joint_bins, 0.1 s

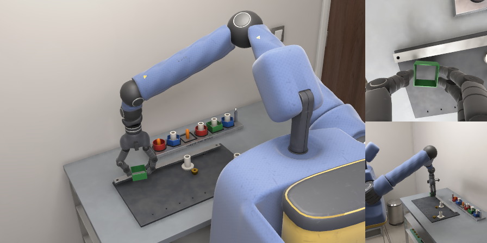R joints 118 -5 -118 92 -58 26 -74, 704 233 879, 0 1 -100, -14 -99 -1, 51, tips 0 -38 176, 15 36 178, -15 36 178. Torso joints 562. Base. Camera -563 487 1822, 82 -29 -50, -36 -93 -6

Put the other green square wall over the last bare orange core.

127 133 128 128 125 128 137 61 128 128 128 128 128 128 128 128 128 128 128 128 128
